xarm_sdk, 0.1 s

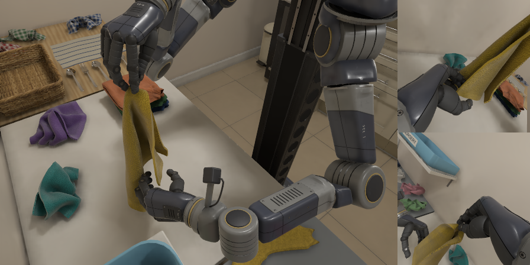R 491 77 1151, 36 21 -91, 78 47 42, 0, tips 13 42 124, 22 50 126, 1 51 126, -12 47 122, -27 49 109. L 490 119 923, -31 -88 -37, -94 33 0, 34, tips 14 -22 124, 21 -71 126, 4 -72 125, -12 -72 121, -27 -73 109. Base. Camera 604 459 1415, -39 -59 -71, -83 55 0
right.set_servo_cartesian([491.1, 77.2, 1151.4, 155.4, 0.2, 120.8])
right.set_gripper_position(0)
right.move_thumb(13.3, 41.8, 124.4)
right.move_index(22.2, 50.0, 125.6)
right.move_middle(1.2, 51.1, 125.6)
right.move_ring(-12.5, 46.9, 121.8)
right.move_little(-27.2, 49.1, 109.2)
left.set_servo_cartesian([489.5, 118.5, 922.7, 179.8, -68.2, -109.2])
left.set_gripper_position(302)
left.move_thumb(14.5, -22.3, 124.4)
left.move_index(20.7, -71.1, 125.7)
left.move_middle(4.0, -71.7, 125.1)
left.move_ring(-12.5, -71.5, 121.3)
left.move_little(-27.0, -73.2, 108.9)
base.move(0.0, 0.0, 0.0)

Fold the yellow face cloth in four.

right.set_servo_cartesian([491.2, 77.3, 1151.5, 155.4, 0.1, 120.8])
right.move_thumb(22.1, 86.1, 96.6)
right.move_index(17.3, 23.7, 110.8)
right.move_middle(5.2, 38.4, 118.3)
right.move_ring(-12.5, 47.0, 121.9)
right.move_little(-27.1, 49.0, 109.2)
left.set_servo_cartesian([489.5, 118.6, 922.8, 179.8, -68.2, -109.2])
left.set_gripper_position(292)
left.move_thumb(15.1, -24.7, 124.4)
left.move_index(20.7, -68.6, 125.7)
left.move_middle(4.0, -70.2, 125.1)
left.move_ring(-12.5, -70.1, 121.2)
left.move_little(-27.5, -71.3, 108.9)
base.move(0.2, 0.0, 0.0)
